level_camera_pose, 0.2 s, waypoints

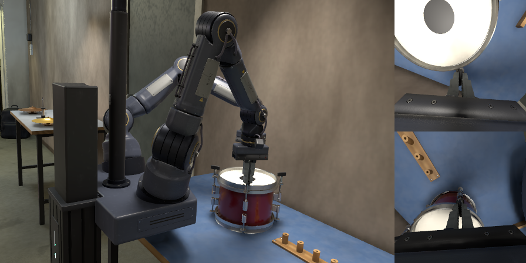R 192 371 1102, 0 100 0, -98 0 -21, 6. L 231 373 1344, 0 100 0, -83 0 55, 6. Base. Camera 575, 1 19 98, 100 -6 0
R548593525500600500402500479006 L558593586500600500417500555006 B500500500

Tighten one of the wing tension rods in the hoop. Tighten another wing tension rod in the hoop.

R548593526500600500404500528000 L558593586499600500453500588000
